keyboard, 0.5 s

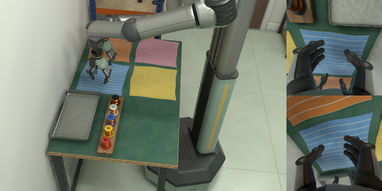R -168 1225 1478, 1 100 0, 95 -1 -31, 52, tips 0 -36 145, 23 34 147, 0 34 147, -23 34 147. L -182 1219 1324, 1 100 0, -99 1 15, 52, tips 0 36 145, 23 -34 147, 0 -34 147, -23 -34 147. Base. Camera 1294, 3 71 70, 100 -4 0

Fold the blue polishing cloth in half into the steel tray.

R> d6 f18 w10 q9 x1 L> a2 f24 w2
